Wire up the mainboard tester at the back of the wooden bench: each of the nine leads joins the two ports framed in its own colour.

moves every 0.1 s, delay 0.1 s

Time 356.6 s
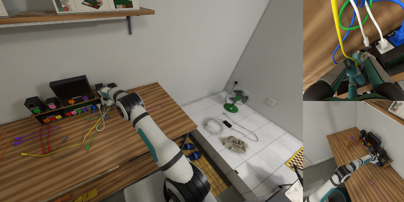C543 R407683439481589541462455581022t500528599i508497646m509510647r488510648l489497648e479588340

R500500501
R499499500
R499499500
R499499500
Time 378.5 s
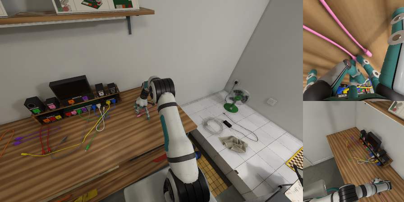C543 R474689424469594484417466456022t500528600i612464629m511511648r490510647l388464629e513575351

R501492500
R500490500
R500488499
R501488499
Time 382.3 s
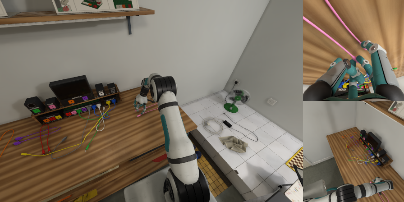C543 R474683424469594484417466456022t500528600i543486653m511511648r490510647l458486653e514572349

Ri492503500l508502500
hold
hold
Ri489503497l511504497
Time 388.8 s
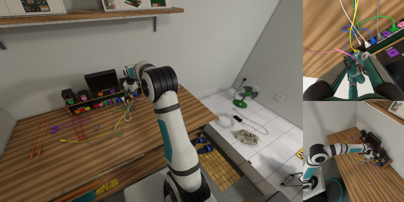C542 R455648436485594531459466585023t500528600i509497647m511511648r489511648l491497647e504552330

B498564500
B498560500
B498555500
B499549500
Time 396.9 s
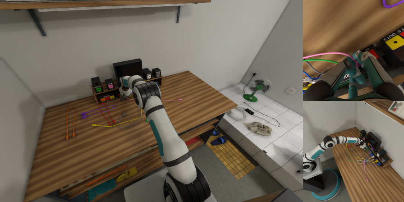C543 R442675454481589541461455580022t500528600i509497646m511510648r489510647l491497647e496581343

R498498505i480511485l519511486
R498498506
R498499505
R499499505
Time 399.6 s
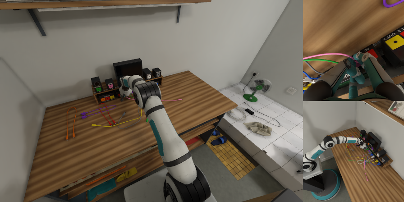C543 R441673454480589541460454580025t500528600i509501646m511514649r489513648l491501646e496578344

Ri511496501m507510500r493510500l489496501
Ri511496500m505507500r496507500l489496500
Ri506496499m501502499r500502499l494496499
Ri503497500m498498499r502498499l497497500
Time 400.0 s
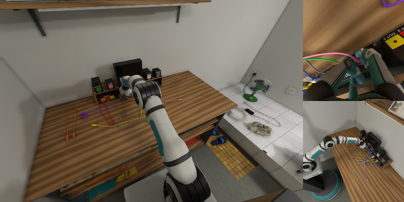C543 R449674453480589541460454579037t500528600i518498646m516520649r484520648l481497647e504580343

Ri500497501l500498501
Rm498498499l501498501
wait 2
Rm500500499
hold
R501500500
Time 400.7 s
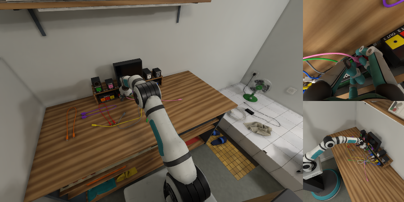C543 R449674453480589541460454579035t500528600i522493647m514519647r485519647l479494647e504580343

hold
hold
hold
hold
R502494497
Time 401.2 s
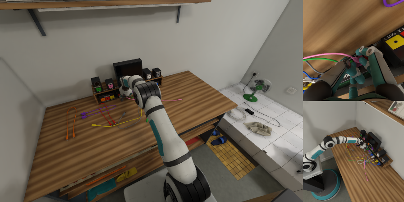C543 R449675453480589541460455579035t500528600i522493647m514519646r485519647l479494647e504580343

R503489495
R504482493
R506478491
R507473487
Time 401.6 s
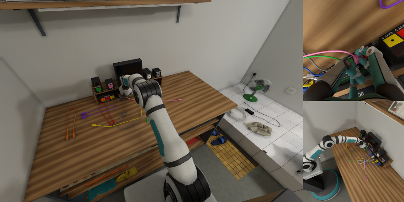C543 R449672452480589541460454579035t500528600i522493647m514519646r485519647l479493647e505576341

R508472484500501500500
R507477481499504501500
R505484479497509501500
R503490472495513501500
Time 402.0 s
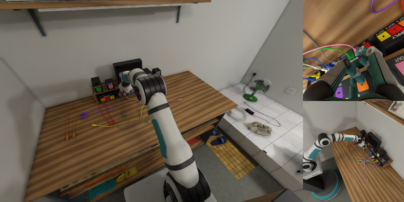C543 R452660445480589541462454580035t500528600i522493647m514519646r485519647l479493647e508566335

R501493464495515501500
R501496460495515500500
R500499459495515500500
R499502460495516500500
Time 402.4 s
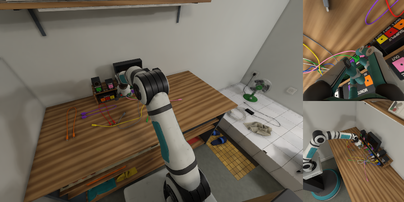C543 R453657431487591539480460589035t500528600i522493647m514519646r485519647l479493647e508558326

R498504460496516499500
R498506461497515499500
R498508463498515499500
R498512465498515498500
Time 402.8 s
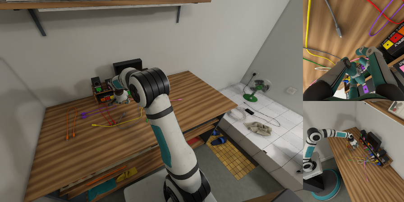C543 R444657417496593536499464593035t500528600i522493647m514519646r485519647l479493647e499551319

R498514469499514498500
R499514479499512498500
R500512489500509499500
R501507496
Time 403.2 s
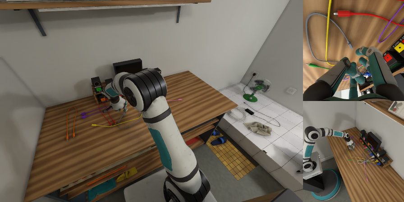C543 R444663403506594534518465592035t500528600i522493647m514519646r485519647l479493647e496550316

hold
hold
hold
Ri512496500l488496500
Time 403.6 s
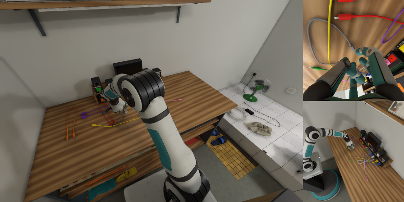C543 R444665402508594534523465591035t500528600i522493647m514519646r485519647l479493647e495550316

Ri515495501l486495500
Ri526491505l474491505
R501499499i526491504l474492504
Ri526491502l474492502
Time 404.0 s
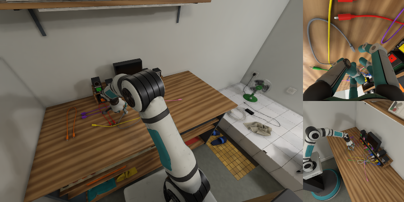C543 R444665402508594534523465591035t500528600i536489648m514519647r485519647l465489648e495551316

Ri527491498l473491499
Ri527491496l473491496
R501499500i527491494l473491494
Ri526492491l474492491
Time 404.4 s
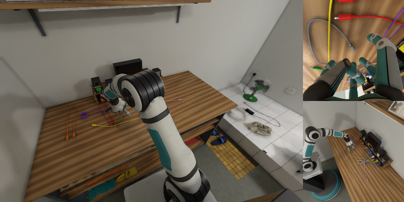C543 R444665401508594534523465591035t500528600i568478650m514519646r485519647l433478650e495550316

Ri525492488l475492488
Ri524492486l475492486
Ri519494487l481494488
R501500499500501500500i513496491l487496492
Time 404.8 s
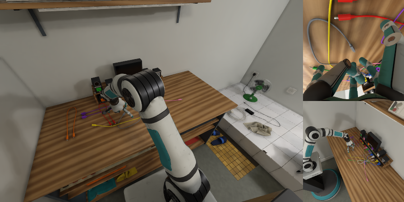C543 R443665402508594534523465591035t500528600i599468638m514519646r485519647l402468638e495551316

R500507498500506500500l493498495
R498515497500510500500
R497519496499512500500
R497519496500512500500
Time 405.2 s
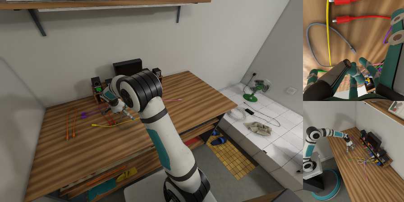C543 R444669400511594533530466589035t500528600i611464630m514519647r485519647l390464630e494553317

R499517498500508500500
R501515499
R502511500
R501508499
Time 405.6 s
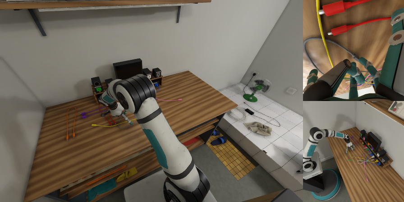C543 R442677400515594531541466585035t500528600i611464630m514519646r485519647l390465630e489557320

R501504499
R501501499
R501500500
hold
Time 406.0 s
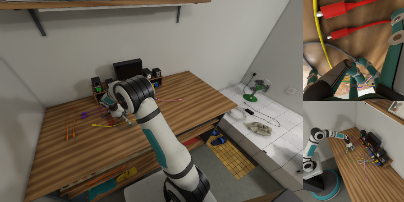C543 R442679400515594531540466585035t500528600i611464630m514519646r485519647l390465630e488558321

hold
hold
Rm493491500r507491500
hold
Rm493491500r507491500
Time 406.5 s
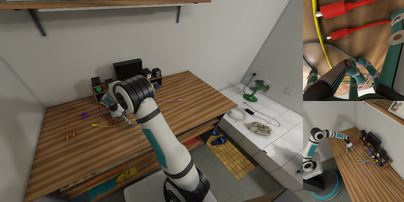C543 R442679400515594531540466585030t500528600i611464630m512516647r488516648l390465630e488558321

Rm493491499r509490498
Rm491492498r510491497
Rm489493498r513490495
Rm484491494r514491493
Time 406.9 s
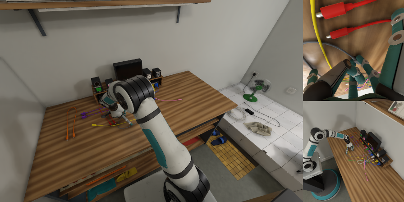C543 R442679400515594531540466585022t500528600i611464630m511510649r489510650l390465630e488558321

Rm481490490
Rm480493489
hold
hold
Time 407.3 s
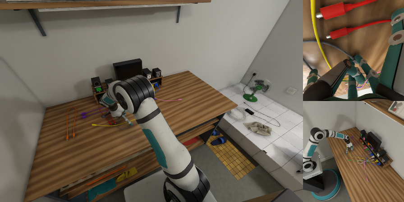C543 R442679400515594531540466585018t500528600i611464630m508506648r488506649l390465630e488558321

hold
R502500499
R502498499
R502496499
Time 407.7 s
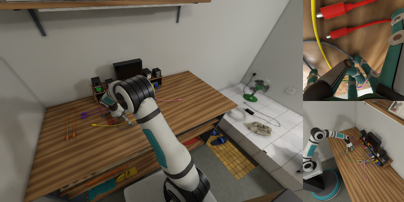C543 R442679400515594531540466585018t500528600i611464630m508506648r488506649l390465630e488558321

R501493499
R501489499
R501486499
R501485500
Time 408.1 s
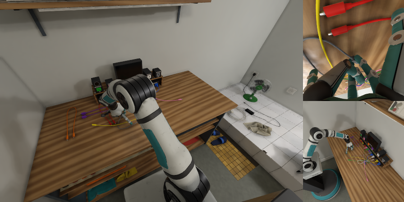C543 R442676400515594531540466585018t500528600i611464630m508505647r487506649l390465630e489557320

R501485500
R501490500
hold
hold
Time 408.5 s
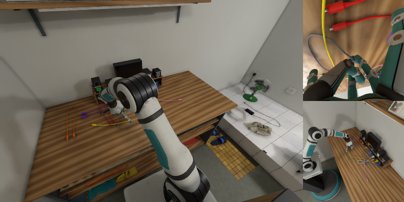C543 R442671400515594531540466585018t500528600i611464630m508505647r487506649l390465630e490555319

Ri497501503m498504499l506502505
Ri483505512m496507498l518506513
Ri476508515m495511499l524508514
Ri475508514m496506498l525508513
Ri474508511m498504498l526508510
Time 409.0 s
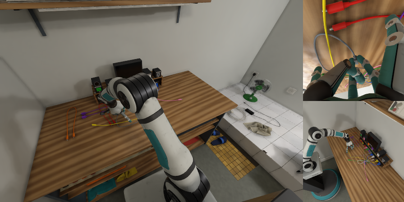C543 R442671400515594531540466585020t500528600i598468639m512512648r492504647l403469640e490555319

Ri473509508m492488496l527508507
Ri473509506m491486496r503503500l527508505
Ri473509503r501504502l527509502
Ri473509500m492490495r501507503l527509499
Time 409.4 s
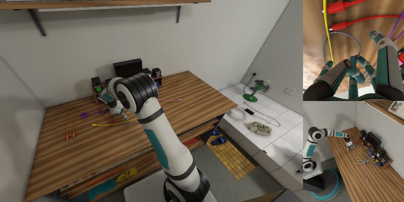C543 R442671400515594531540466585017t500528600i567478651m512516650r499498642l435479651e490555319

Ri473509498m493491496r502509504l524508498
Ri476508497m494491496l522507498
hold
R501500499
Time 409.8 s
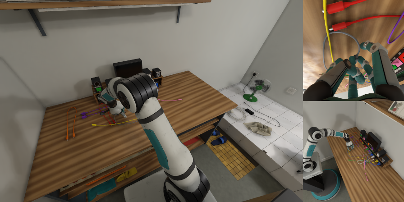C543 R442671400515594531540466585017t500528600i536488650m511515651r497498643l464488650e490555319

R501504499
R501508499
R502510500
R502509500
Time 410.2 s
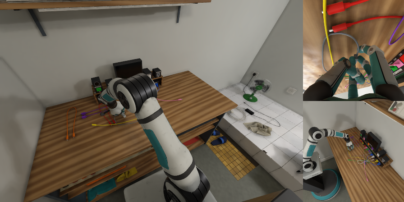C543 R442673400515594531540466585017t500528600i529491649m511514651r497499644l472491649e489556319

R501507499
R501505499
hold
R501500500
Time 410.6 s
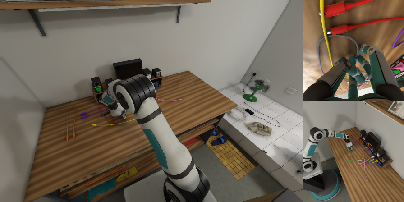C543 R442677400515594531540466585017t500528600i528491649m512514651r497499644l472491649e488557320

hold
hold
Ri506498498l494498498
Ri516495500l484495500
